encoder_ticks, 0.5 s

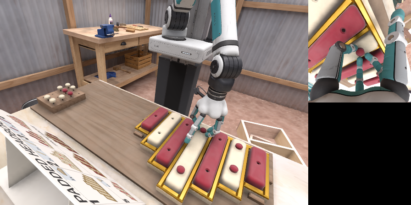R joints -43 44 100 0 36 -48, 457 370 77, 0 0 -100, 0 100 0, 28, tips 0 -22 146, 100 -32 140, 13 18 147, -13 18 146, -96 -31 142. Torso joints 718. Base. Camera 961 424 474, -73 -41 -54, -54 84 9
1561,2549,3189,2051,2453,1506,28,0,-22,146,100,-32,140,13,18,147,-13,18,146,-96,-31,142,718,0,0,2048

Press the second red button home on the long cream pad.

1560,2524,3201,2050,2466,1513,21,0,-19,146,113,-36,129,10,15,147,-11,14,146,-112,-37,129,718,0,0,2048
